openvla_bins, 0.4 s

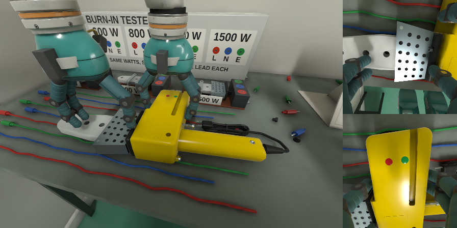R -6 -15 308, -1 76 65, 97 15 -17, 81, tips 0 -52 146, 12 46 147, -12 46 147. L -130 10 254, 3 77 64, 99 8 -14, 90, tips 0 54 145, 12 -53 147, -12 -53 147. Base. Head 14 40. Camera 245, 0 -77 -64

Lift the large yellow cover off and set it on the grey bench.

128 126 126 128 128 128 129 128 147 119 128 110 121 128 110 121 128 128 128 128 128 128 182 128 127 128 128 128 128 128 128 128 128 128 128 128 128
